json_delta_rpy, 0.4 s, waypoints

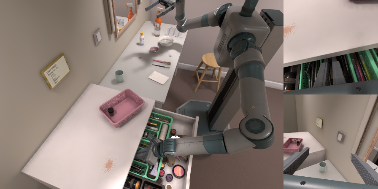R 590 -195 465, 72 64 -28, 67 -75 0, 128. L 577 672 38, 67 -5 -74, -21 -97 -12, 10. Camera 493 1017 949, 9 -66 -75, -99 -14 0

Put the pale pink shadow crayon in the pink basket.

{"right": {"position": {"x": -0.7, "y": 0.2, "z": 0.5}, "rotation": {"roll": 0.0, "pitch": -0.1, "yaw": 0.0}}, "left": {"position": {"x": -35.4, "y": -12.7, "z": 33.7}, "rotation": {"roll": 0.0, "pitch": 0.2, "yaw": 0.0}, "grip": 0.07}}
